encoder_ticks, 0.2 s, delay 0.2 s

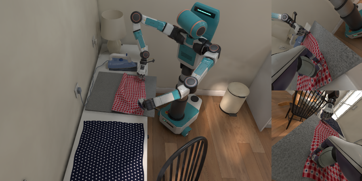R joints -53 131 4 134 -16 -29 115, 361 -220 39, 1 -1 -100, 82 57 0, 0, tips 22 47 119, 21 61 122, 7 36 87, -9 31 82, -19 33 74. L joints 76 14 -87 40 124 -75 -125, 612 26 38, 23 -26 -94, 69 72 -3, 0, tips 23 -49 118, 21 -63 123, 7 -36 87, -9 -31 79, -19 -32 72. Torso joints 405. Camera 1374 751 1309, -48 -51 -71, -74 67 2
1444,3535,2096,3577,1868,1716,3356,0,22,47,119,21,61,122,7,36,87,-9,31,82,-19,33,74,2910,2210,1061,2502,3461,1189,623,0,23,-49,118,21,-63,123,7,-36,87,-9,-31,79,-19,-32,72,405

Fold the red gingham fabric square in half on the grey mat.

1402,3526,2121,3547,1856,1720,3353,0,22,50,117,21,59,122,7,36,87,-9,31,81,-18,33,75,2897,2193,1064,2479,3456,1194,612,0,23,-54,115,21,-59,122,7,-36,87,-9,-31,78,-18,-33,72,405
